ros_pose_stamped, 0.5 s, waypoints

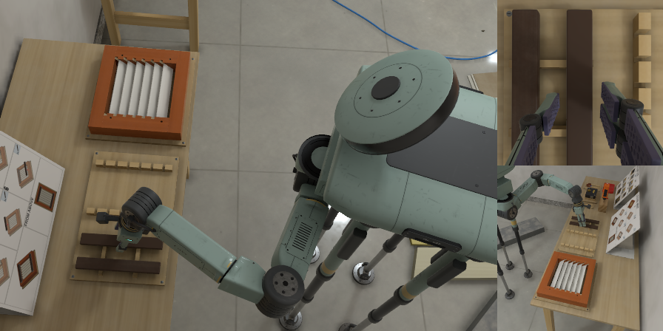R 666 293 52, 30 7 -95, 26 -97 0, 46. Base. Camera 297 673 1451, 8 -44 -89, -95 -30 7
pose: {position: {x: 0.6663, y: 0.2932, z: 0.0519}, orientation: {x: -0.979, y: -0.128, z: -0.156, w: 0.018}}
gripper: {position: 0.0462}
base: {forward: 0.0000, left: 0.0000, turn_left: 0.000}

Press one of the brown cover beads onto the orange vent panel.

pose: {position: {x: 0.6701, y: 0.2944, z: 0.0399}, orientation: {x: -0.979, y: -0.128, z: -0.156, w: 0.018}}
base: {forward: 0.0007, left: -0.0002, turn_left: 0.000}
